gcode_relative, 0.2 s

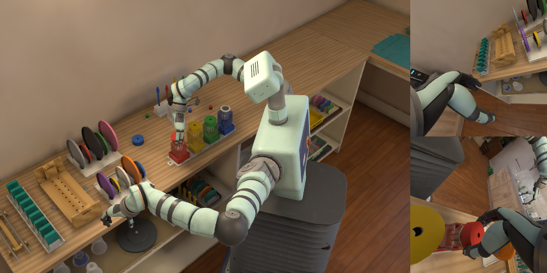R 474 -54 129, 21 1 -98, -33 94 -6, 49, tips 13 8 104, 20 69 105, 5 69 105. L 485 465 201, 0 0 -100, -99 -14 0, 60, tips 13 -3 104, 20 -75 105, 6 -76 105. Base. Camera -23 1183 1361, 21 -70 -68, -96 -29 0

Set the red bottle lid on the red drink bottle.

T1 G91 G1 X-2.7 Y-2.1 Z-2.4 A1.9 B-2.4 C-0.3 S33.9
T2 G91 G1 X0.0 Y0.0 Z0.0 A0.0 B0.0 C0.0 S60.3
